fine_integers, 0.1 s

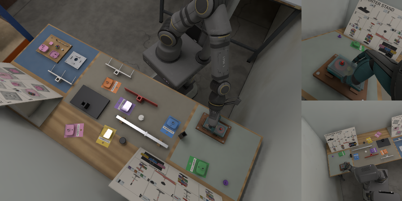R 183 461 839, -12 38 -92, 95 31 0, 31, tips 13 9 105, 11 69 105, 5 38 53. Base. Camera 493 375 1640, -20 -26 -95, -75 66 -2
18284,46110,83914,-16361,-22608,-3469,3148,1301,906,10467,1086,6857,10476,527,3773,5319,0,0,0

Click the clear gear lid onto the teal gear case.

18269,46114,83651,-16383,-22597,-3479,1660,1583,4820,9256,1756,3108,9220,529,3782,5321,12,-6,1
